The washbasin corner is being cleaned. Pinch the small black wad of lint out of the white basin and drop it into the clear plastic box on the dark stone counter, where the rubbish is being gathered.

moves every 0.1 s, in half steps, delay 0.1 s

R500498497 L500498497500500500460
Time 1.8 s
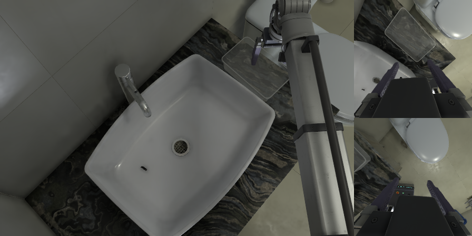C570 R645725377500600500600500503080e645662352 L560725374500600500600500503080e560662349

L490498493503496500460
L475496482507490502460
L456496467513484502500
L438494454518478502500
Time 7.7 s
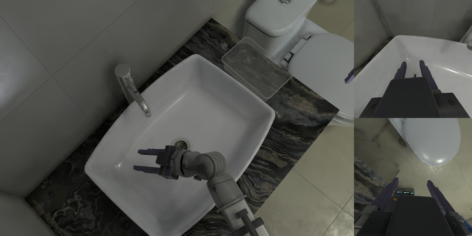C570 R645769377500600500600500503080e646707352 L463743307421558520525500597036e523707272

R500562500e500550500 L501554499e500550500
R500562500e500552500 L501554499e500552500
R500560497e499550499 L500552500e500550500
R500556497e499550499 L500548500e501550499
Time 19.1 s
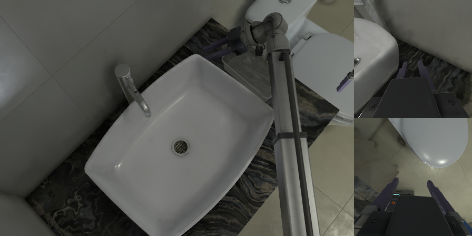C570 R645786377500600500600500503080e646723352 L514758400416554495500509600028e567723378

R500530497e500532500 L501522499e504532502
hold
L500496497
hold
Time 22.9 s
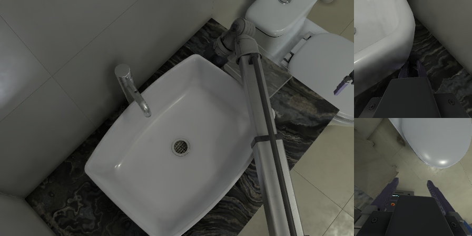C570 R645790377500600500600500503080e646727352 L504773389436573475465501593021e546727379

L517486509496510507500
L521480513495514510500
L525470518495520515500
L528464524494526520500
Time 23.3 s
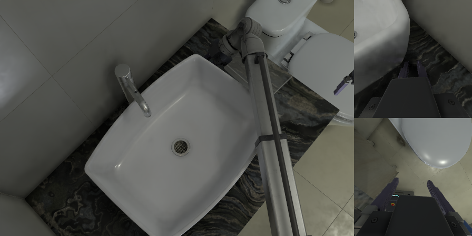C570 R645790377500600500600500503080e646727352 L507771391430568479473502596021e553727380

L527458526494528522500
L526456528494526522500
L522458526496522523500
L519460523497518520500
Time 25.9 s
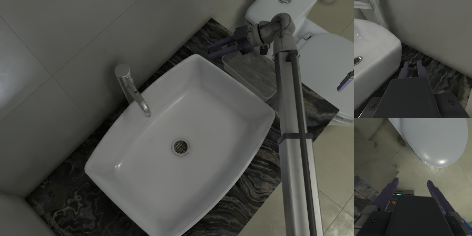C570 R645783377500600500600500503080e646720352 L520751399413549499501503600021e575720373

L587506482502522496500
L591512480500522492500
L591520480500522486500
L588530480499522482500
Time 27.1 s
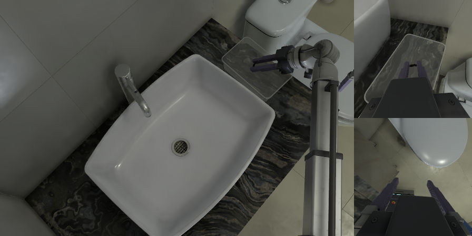C570 R645783377500600500600500503080e646720352 L556763392430568523532500595021e595720353

hold
hold
L500496497500500500517
hold
hold
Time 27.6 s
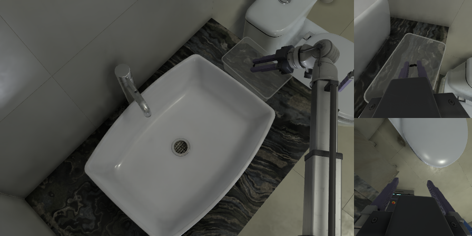C570 R645783377500600500600500503080e646720352 L556763392431568523531500595021e595720353

hold
hold
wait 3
R499492499 L499494499
R499482499e500484500 L499482499e500484500
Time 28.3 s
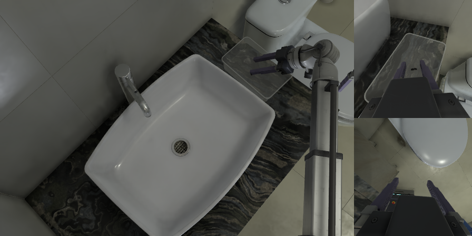C570 R645783377500600500600500503080e646720352 L556763392431568523531500595038e595720353

R499464499e500468500 L499466499e500468500
R500448497e500456500 L501448499e503456500
R501434499e500448500 L501434499e506448497
R501432499e500448500 L501432499e506448497
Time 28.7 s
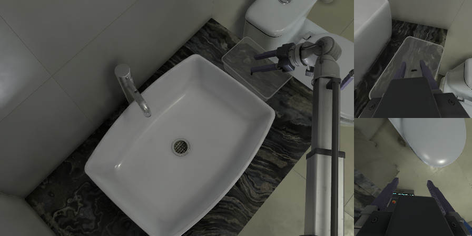C570 R645777377500600500600500503080e646712352 L556757392430568523531500595038e595712353

R500434500e500448500 L499436499e503448497
R499434499e500450500 L499438499e501450499
R499432499e500450500 L499438499e501450499
R499434499e500450500 L500440497e501450499
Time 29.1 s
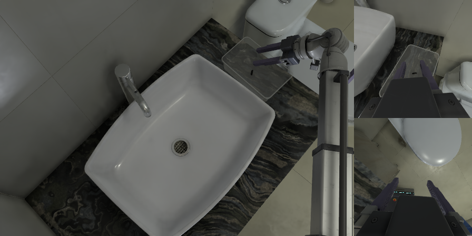C570 R645767377500600500600500503080e646702352 L556746392429567523531500595038e595702353

R500442497e500450500 L500450497e497450500
R500458497e500460500 L500466497e496460501
L499482499
R500494500
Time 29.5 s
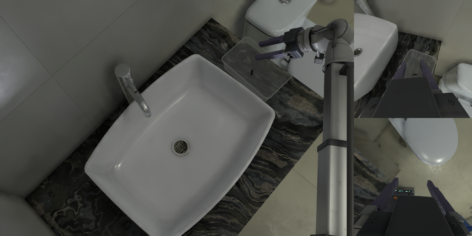C570 R645758377500600500600500503080e646695351 L556738392431568523531500595038e595695353

hold
hold
hold
hold
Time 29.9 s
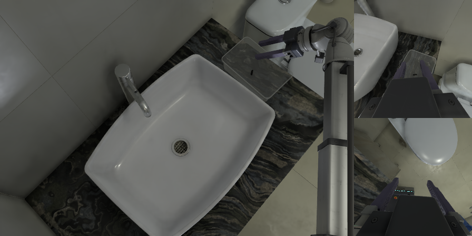C570 R645758377500600500600500503080e646695352 L556738392431568523531500595038e595695353

hold
hold
hold
hold
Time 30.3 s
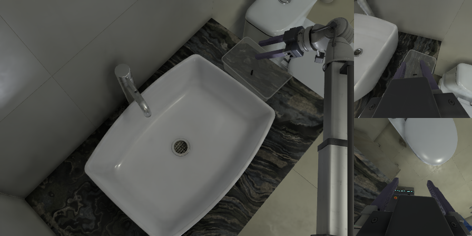C570 R645758377500600500600500503080e646695352 L556738392431568523531500595038e595695353

hold
hold
hold
hold
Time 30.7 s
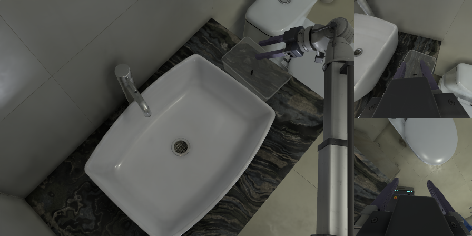C570 R645758377500600500600500503080e646695352 L556738392431568523531500595038e595695353

done
